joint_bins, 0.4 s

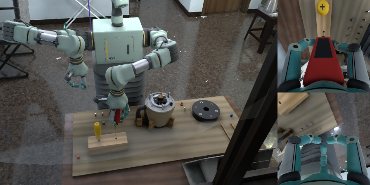R joints 133 49 -112 130 -92 99 11, 345 -219 277, 0 0 -100, -85 -53 0, 16, tips 0 -16 132, 14 8 132, -14 8 133. L joints 108 1 -102 70 -99 101 -114, 534 -59 231, 0 -4 -100, -85 -52 2, 36, tips 0 28 145, 27 -14 146, -14 -12 145. Torso joints 303. Base. Camera 1312 -104 1046, -75 14 -65, 16 99 3

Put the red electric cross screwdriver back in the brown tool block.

128 128 128 128 128 128 128 30 128 128 128 128 128 128 128 128 128 128 127 127 126 128 129 125 39 128 127 128 127 127 128 128 129 128 128 128 128 128
